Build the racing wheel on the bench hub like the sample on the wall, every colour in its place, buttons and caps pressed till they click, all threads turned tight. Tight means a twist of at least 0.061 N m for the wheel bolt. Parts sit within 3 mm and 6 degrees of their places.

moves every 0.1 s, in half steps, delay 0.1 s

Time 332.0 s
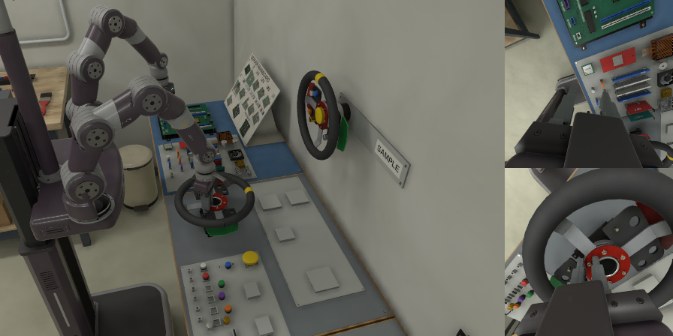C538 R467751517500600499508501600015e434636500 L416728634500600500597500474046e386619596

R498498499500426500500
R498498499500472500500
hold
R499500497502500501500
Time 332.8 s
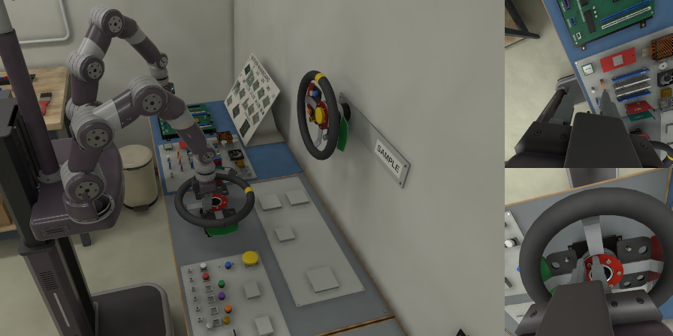C538 R467751517499600499475500597015e434636500 L416728634500600500597500474046e386619596

R498498499500546500485
R498498499500592500500
R499500497500614500500
R499498497500616500500
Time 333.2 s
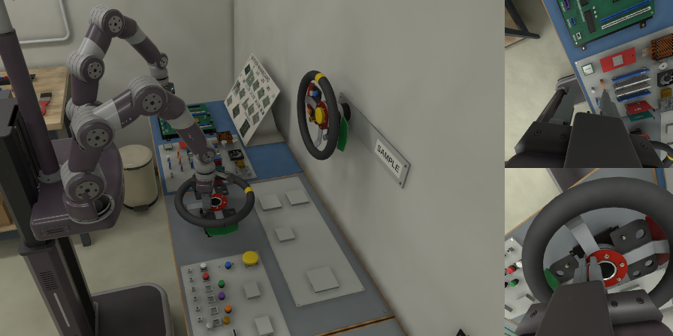C538 R467751517500600500527500596007e434636500 L416728634500600500597500474046e386619596

R499498497500616500500
R497498497500614500500
R497498497500614500500
R497498497500614500500
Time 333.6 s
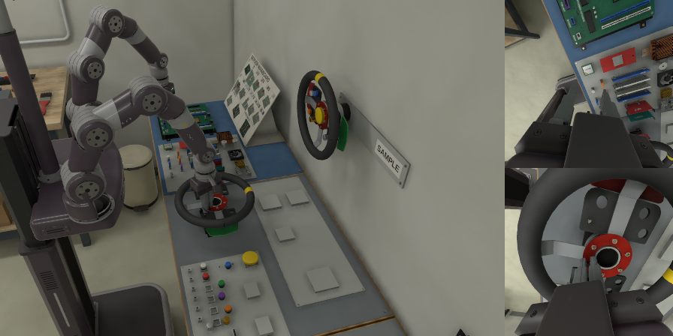C538 R467751517500600500589500545007e434636500 L416728634500600500597500474046e386619596

R497498497499616502500
R497498497499616502500
R497498497499614502500
R497498497500614500500
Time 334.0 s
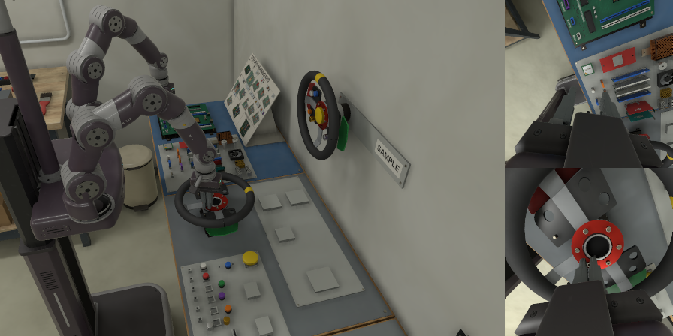C538 R467751517500600499593500464007e434636500 L416728634500600500597500474046e386619596

R497498497500616500500
R497498497502616501500
R497498497502614501500
R497498497499614502500
